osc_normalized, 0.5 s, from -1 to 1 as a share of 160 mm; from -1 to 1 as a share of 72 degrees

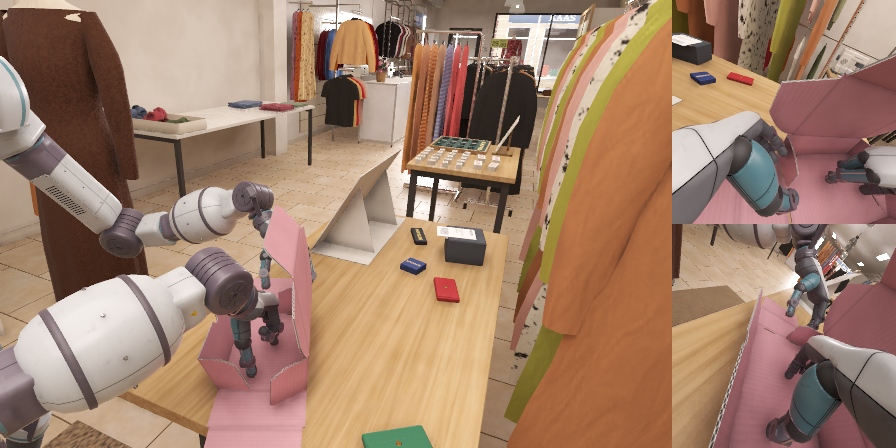R 753 -72 23, 13 -4 -99, 31 95 0, 49, tips 21 11 154, 22 105 155, 8 54 93. L 770 111 67, -9 -75 -65, -98 -4 18, 56, tips 21 -20 153, 29 -97 154, 6 -96 154. Base. Camera 885 -743 581, 0 92 -38, 100 1 4

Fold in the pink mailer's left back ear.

[0.000, 0.000, 0.000, 0.000, 0.000, 0.000, 0.17, 0.000, 0.000, 0.000, 0.000, 0.000, 0.000, 0.000, 0.000, 0.000, 0.106, -0.116, 0.057, 0.000, 0.000, 0.000, 0.09, 0.000, 0.000, 0.000, 0.004, 0.006, 0.006, 0.000, 0.000, 0.000, 0.000, 0.000, 0.000]
